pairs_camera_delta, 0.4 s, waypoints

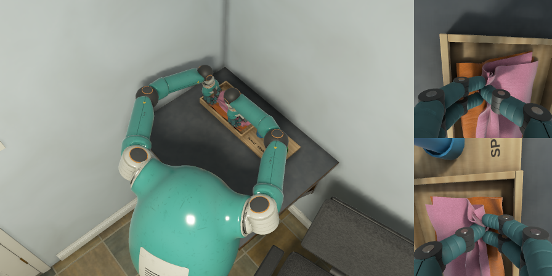R 151 -80 1848, 20 41 89, -75 65 -14, 0, tips 0 -6 143, 12 7 145, -12 6 145. L 37 -192 1924, 19 41 89, 74 -66 14, 0, tips 0 6 143, 12 -5 144, -12 -7 145. Base. Camera 1550, -2 -55 -83

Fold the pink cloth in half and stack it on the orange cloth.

R: position x=-11 y=+4 z=-9 rotation rx=-4.0 ry=-3.9 rz=+2.8 thumb thumb_x=+0 thumb_y=+14 thumb_z=-8 index index_x=+0 index_y=-12 index_z=-5 middle middle_x=+0 middle_y=-11 middle_z=-5 | L: position x=-11 y=+6 z=-9 rotation rx=-4.1 ry=-3.9 rz=+2.6 thumb thumb_x=+0 thumb_y=-15 thumb_z=-8 index index_x=+0 index_y=+11 index_z=-5 middle middle_x=+0 middle_y=+13 middle_z=-6 | base forward=+0 left=+0 turn_left=+0.0
